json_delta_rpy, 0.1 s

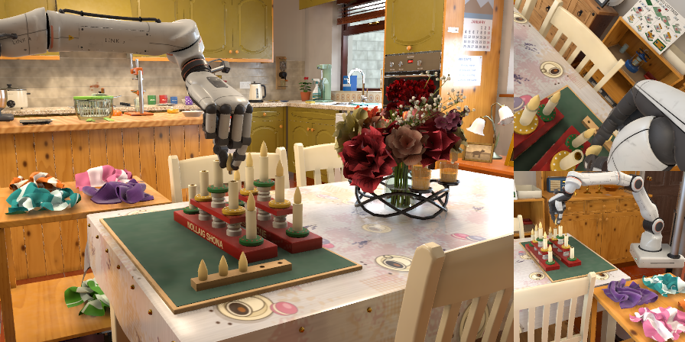R 726 166 975, 0 -1 -100, 62 -78 0, 3, tips 21 49 176, 23 82 177, 9 64 89, -15 60 79, -31 60 72. Camera 695 -863 1136, 8 98 -18, 100 -9 -1

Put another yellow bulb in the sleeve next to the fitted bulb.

{"arm": {"grip": 0.00}}
